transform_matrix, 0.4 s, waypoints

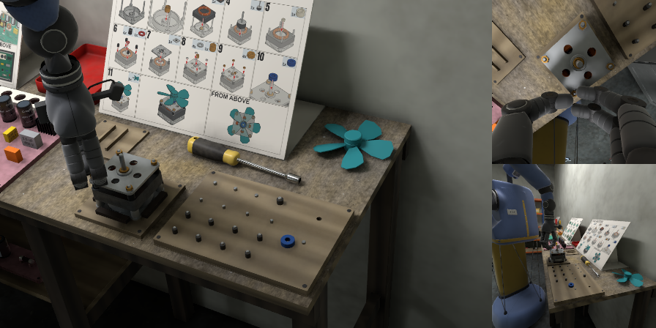R 554 -5 64, -1 -1 -100, 26 -97 0, 0, tips 0 -13 159, 15 13 161, -15 6 157. Camera 787 -917 766, 2 79 -62, 99 -9 -7
matrix: 0.966 0.258 -0.009 0.554 0.258 -0.966 -0.006 -0.005 -0.010 0.004 -1.000 0.064; gripper: 0.000; thumb: 0.000 -0.013 0.159; index: 0.015 0.013 0.161; middle: -0.015 0.006 0.157

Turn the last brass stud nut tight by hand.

matrix: 0.873 -0.488 -0.006 0.555 -0.488 -0.873 -0.008 0.001 -0.001 0.010 -1.000 0.064; thumb: 0.000 -0.007 0.155; index: 0.015 0.004 0.157; middle: -0.015 0.004 0.157
